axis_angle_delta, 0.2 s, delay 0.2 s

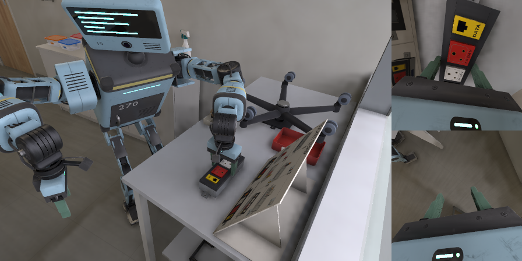R 556 -400 120, 0 -1 -100, 98 -18 0, 65. L 626 113 50, -5 12 -99, -94 -34 0, 71. Base. Camera 1112 -351 681, -67 46 -58, 55 83 2

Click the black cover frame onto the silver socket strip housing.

right position: 0.1 0.0 0.0
left position: 0.1 0.0 -0.1; gripper: 9.4
base: 0.0 0.0 0.0
